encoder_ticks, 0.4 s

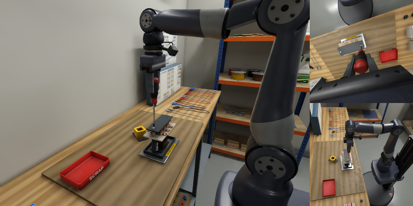R joints 8 12 72 0 95 -5, 443 -51 324, 0 0 -100, 4 100 0, 33. Torso joints 480. Base. Camera 194 477 489, 39 -85 -36, -91 -42 -1
2135,2188,2873,2048,3129,1986,33,480,0,0,2048

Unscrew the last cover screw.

2132,2193,2865,2045,3135,2604,0,480,0,0,2048
